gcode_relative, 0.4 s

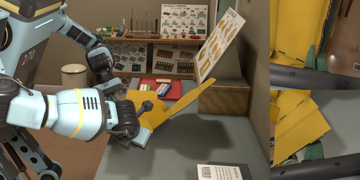R 508 -245 84, 7 67 -74, 92 -33 -21, 0. L 400 56 51, 40 -44 -80, -91 -11 -39, 2. Base. Camera 608 -1147 610, -10 93 -36, 99 11 1

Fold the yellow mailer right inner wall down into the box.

T1 G91 G1 X27.0 Y29.4 Z-0.1 A1.0 B-5.2 C10.2 S52.0
T2 G91 G1 X-0.7 Y-8.3 Z-12.2 A12.4 B-0.3 C-0.2 S0.0
